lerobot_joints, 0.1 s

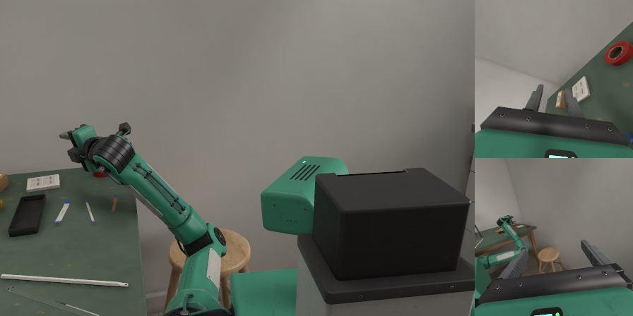R joints 51 80 22 98 -50 81 -13, 372 -484 992, 65 76 -7, 76 -64 5, 110. L joints 82 -9 32 115 -42 -84 69, 555 535 924, 74 67 -10, 8 -23 -97, 43. Torso joints 117. Camera -535 226 1271, 93 -12 -35, -13 -99 -1
{"right_j1.pos": 50.7, "right_j2.pos": 80.2, "right_j3.pos": 22.2, "right_j4.pos": 97.5, "right_j5.pos": -49.5, "right_j6.pos": 80.6, "right_j7.pos": -13.2, "right_grip.pos": 100, "left_j1.pos": 82.4, "left_j2.pos": -9.4, "left_j3.pos": 31.9, "left_j4.pos": 114.9, "left_j5.pos": -41.7, "left_j6.pos": -83.5, "left_j7.pos": 69.0, "left_grip.pos": 39, "t1.pos": 117.5}

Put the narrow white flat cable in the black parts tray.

{"right_j1.pos": 50.7, "right_j2.pos": 80.2, "right_j3.pos": 22.3, "right_j4.pos": 97.5, "right_j5.pos": -49.5, "right_j6.pos": 80.7, "right_j7.pos": -13.2, "right_grip.pos": 100, "left_j1.pos": 85.5, "left_j2.pos": -10.0, "left_j3.pos": 34.4, "left_j4.pos": 113.2, "left_j5.pos": -46.3, "left_j6.pos": -86.4, "left_j7.pos": 74.4, "left_grip.pos": 36, "t1.pos": 117.4}
